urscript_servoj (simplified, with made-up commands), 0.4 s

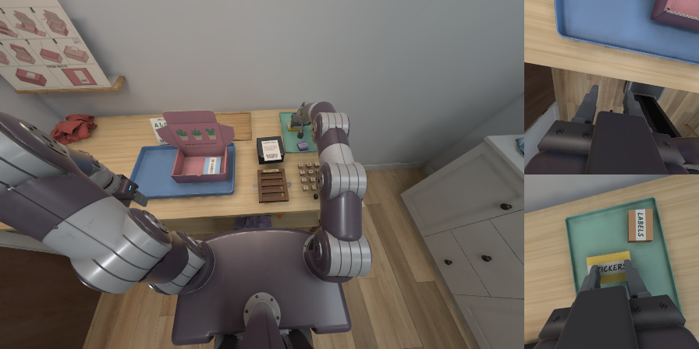R joints 5 62 13 50 5 23 -8, 724 -237 835, 54 -1 -84, -2 -100 0, 45. L joints 48 2 24 115 0 38 -48, 268 419 939, 1 1 -100, 0 -100 -1, 47. Torso joints 642. Base. Camera 11 -3 1503, 52 -3 -85, -6 -100 0
right: servoj([0.0846, 1.0760, 0.2222, 0.8793, 0.0902, 0.3962, -0.1328])
right: rq_move(132)
left: servoj([0.8365, 0.0404, 0.4159, 2.0060, 0.0003, 0.6590, -0.8386])
left: rq_move(128)
set_torso([0.642])
set_base([0.000, 0.000, 0.0000])

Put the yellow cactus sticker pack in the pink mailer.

right: servoj([0.0785, 1.0417, 0.2291, 0.9062, 0.0912, 0.3987, -0.1182])
right: rq_move(12)
